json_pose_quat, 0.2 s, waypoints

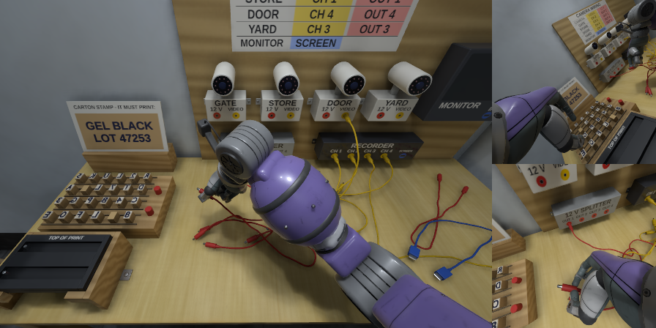R 482 91 125, -13 67 -73, 70 -47 -55, 1, tips 16 34 107, 19 55 108, 6 45 62, -10 43 56. L 381 460 222, 35 -14 -93, -86 35 -38, 17, tips 15 -24 124, 16 -69 125, 6 -43 74, -10 -40 66. Base. Head 0 43. Camera 177 0 515, 74 0 -68, 0 -100 0
{"right": {"position": [0.482, 0.091, 0.125], "rotation": [0.356, -0.852, -0.375, -0.081], "gripper": 0.001, "thumb": [0.016, 0.034, 0.107], "index": [0.019, 0.055, 0.108], "middle": [0.006, 0.045, 0.062], "ring": [-0.010, 0.043, 0.056]}, "left": {"position": [0.381, 0.460, 0.222], "rotation": [0.109, -0.546, 0.815, -0.158], "gripper": 0.017, "thumb": [0.015, -0.024, 0.124], "index": [0.016, -0.069, 0.125], "middle": [0.006, -0.043, 0.074], "ring": [-0.010, -0.040, 0.066]}, "base": [0.000, 0.000, 0.000], "head": [-0.001, 0.742]}

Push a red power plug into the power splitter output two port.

{"right": {"position": [0.542, 0.051, 0.135], "rotation": [0.483, -0.853, -0.176, -0.093], "thumb": [0.017, 0.043, 0.102], "index": [0.021, 0.047, 0.103]}, "left": {"position": [0.380, 0.460, 0.221], "thumb": [0.015, -0.025, 0.123], "index": [0.015, -0.069, 0.125], "middle": [0.007, -0.044, 0.075]}}
